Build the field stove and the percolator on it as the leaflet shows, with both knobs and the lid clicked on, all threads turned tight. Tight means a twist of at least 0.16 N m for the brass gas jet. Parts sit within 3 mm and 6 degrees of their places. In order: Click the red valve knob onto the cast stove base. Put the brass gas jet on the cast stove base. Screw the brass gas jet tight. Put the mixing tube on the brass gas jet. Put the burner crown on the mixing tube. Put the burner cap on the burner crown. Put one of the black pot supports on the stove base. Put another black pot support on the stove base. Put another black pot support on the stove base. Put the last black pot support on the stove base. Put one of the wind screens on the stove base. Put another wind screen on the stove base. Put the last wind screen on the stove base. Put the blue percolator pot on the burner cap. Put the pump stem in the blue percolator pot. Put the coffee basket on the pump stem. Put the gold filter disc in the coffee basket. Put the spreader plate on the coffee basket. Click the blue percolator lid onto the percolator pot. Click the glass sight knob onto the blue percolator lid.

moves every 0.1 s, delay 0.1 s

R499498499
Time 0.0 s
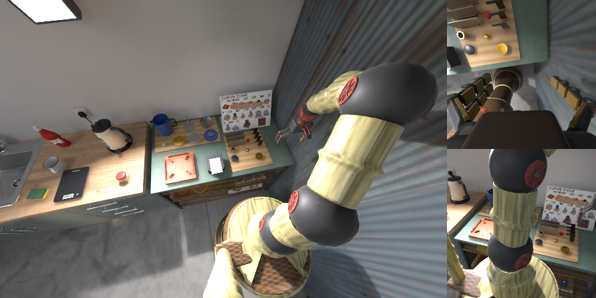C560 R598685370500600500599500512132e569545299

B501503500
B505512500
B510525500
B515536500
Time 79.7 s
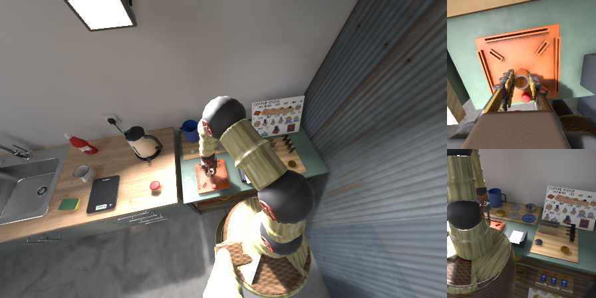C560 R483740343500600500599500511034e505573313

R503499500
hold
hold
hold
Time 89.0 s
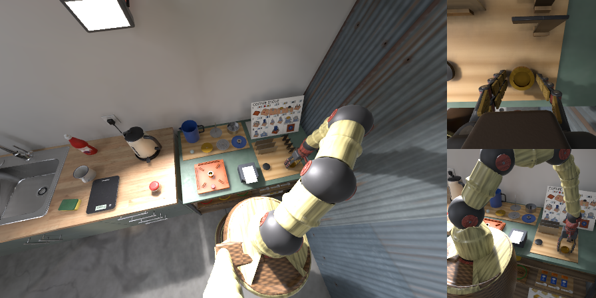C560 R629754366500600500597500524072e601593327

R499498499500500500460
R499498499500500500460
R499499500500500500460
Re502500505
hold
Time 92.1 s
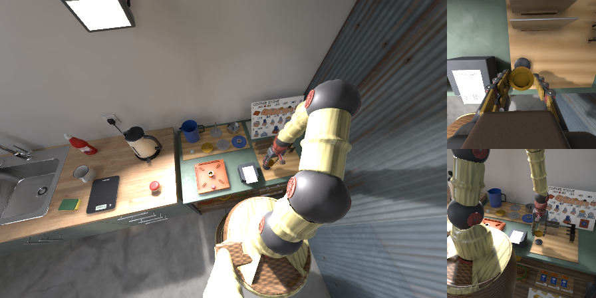C560 R579733358501600500597499524056e570567321

R444498490
R444498491
R443499491
R444499491
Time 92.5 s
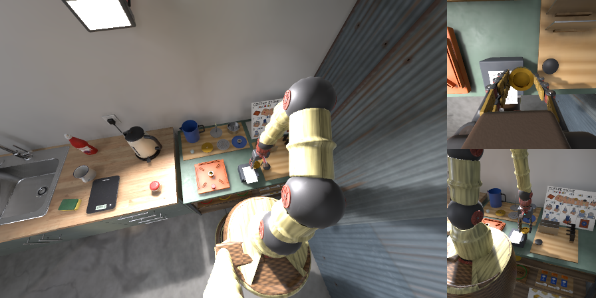C560 R555733354501600500597499524056e555565321

R444499490
R444499490
R444498491
R445498491
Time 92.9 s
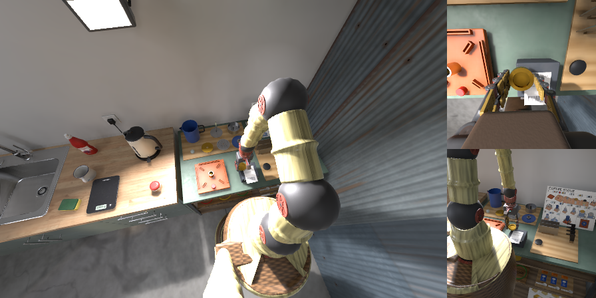C560 R532733350502600500597498524056e539565319

R445499491
R445499490
R445499490
R445498491
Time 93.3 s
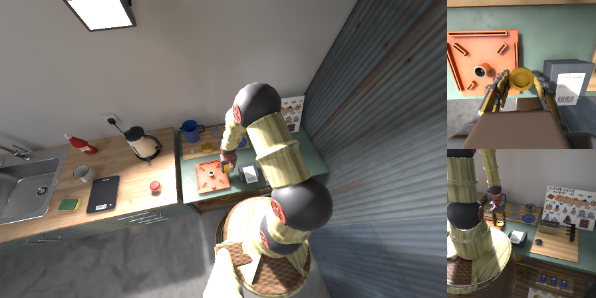C560 R508733346502600500597498524056e524565315

R446498492
R453500493
R463502494
R478506496
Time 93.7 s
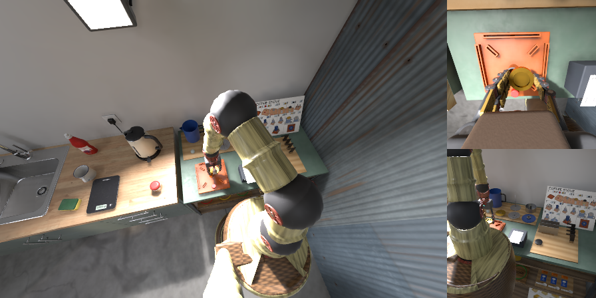C560 R487733343502600500597498524056e511567311

R490509498
R497507499
hold
hold
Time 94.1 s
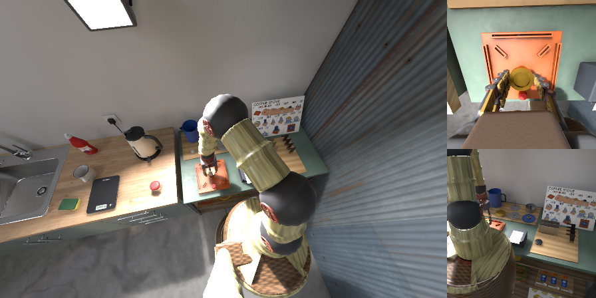C560 R483737342501600500597499524056e506571312

hold
hold
hold
R503498500
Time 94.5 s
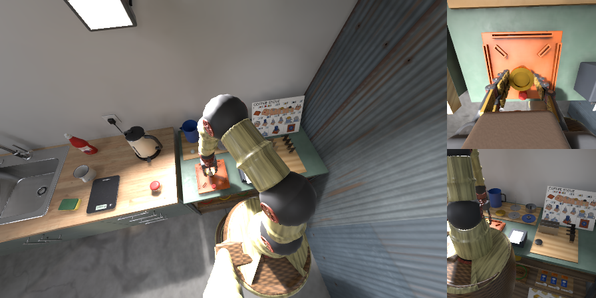C560 R483737342500600500597500524056e506571312

hold
hold
hold
hold
R501502498
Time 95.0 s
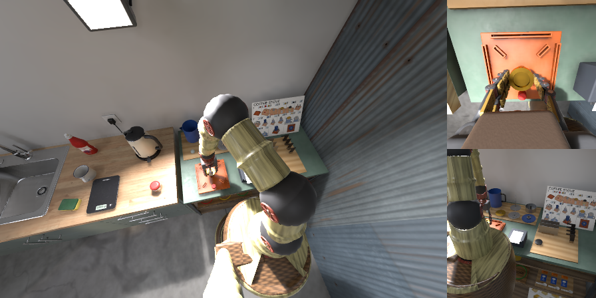C560 R483737342500600500597500524056e506571312

R502506498
R502508498
R501506499
R501503499
